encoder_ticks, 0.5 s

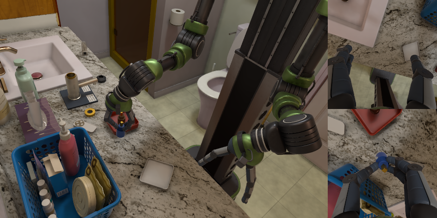R joints -20 15 84 -29 -76 -126, 583 -91 130, -4 3 -100, -84 55 5, 14, tips 0 -15 144, 12 17 147, -12 14 146. L joints 26 -5 118 49 -100 87, 478 300 215, 34 0 -94, 24 -97 9, 126, tips 0 75 145, 12 -74 147, -12 -74 147. Torso joints 831. Base. Camera 885 431 776, -52 -53 -67, -78 61 13
1825,2221,3002,1714,1179,616,14,0,-15,144,12,17,147,-12,14,146,2345,1995,3394,2606,913,3034,126,0,75,145,12,-74,147,-12,-74,147,831,0,0,2048

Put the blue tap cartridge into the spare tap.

1961,2233,3033,1672,1072,705,0,0,-5,139,12,4,142,-12,7,143,2345,1995,3394,2606,913,3035,126,0,75,145,12,-74,147,-12,-74,147,831,0,0,2048
